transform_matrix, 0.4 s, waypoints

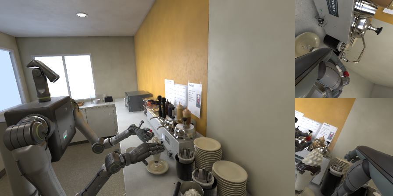R 634 -191 213, 72 27 -64, 67 -3 74, 114, tips 18 -13 147, 25 124 148, 5 125 149, -15 125 145, -33 123 122. L 676 9 269, 7 -80 59, -60 44 67, 6, tips 18 -39 148, 19 -73 149, 8 -52 81, -12 -48 73, -25 -48 66. Camera 448 -906 712, 23 95 -20, 97 -25 -6
right matrix: -0.182 0.674 0.716 0.634 0.963 -0.027 0.270 -0.191 0.201 0.739 -0.644 0.213; gripper: 0.114; thumb: 0.018 -0.013 0.147; index: 0.025 0.124 0.148; middle: 0.005 0.125 0.149; ring: -0.015 0.125 0.145; little: -0.033 0.123 0.122
left matrix: 0.794 -0.604 0.069 0.676 0.402 0.436 -0.805 0.009 0.456 0.667 0.589 0.269; gripper: 0.006; thumb: 0.018 -0.039 0.148; index: 0.019 -0.073 0.149; middle: 0.008 -0.052 0.081; ring: -0.012 -0.048 0.073; little: -0.025 -0.048 0.066

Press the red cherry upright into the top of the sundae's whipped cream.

right matrix: -0.182 0.674 0.716 0.635 0.963 -0.026 0.269 -0.190 0.200 0.738 -0.644 0.213
left matrix: 0.938 -0.227 0.263 0.669 0.347 0.581 -0.736 0.004 0.014 0.782 0.623 0.280; gripper: 0.000; thumb: 0.018 -0.043 0.147; index: 0.018 -0.070 0.148; ring: -0.012 -0.049 0.073; little: -0.024 -0.047 0.066
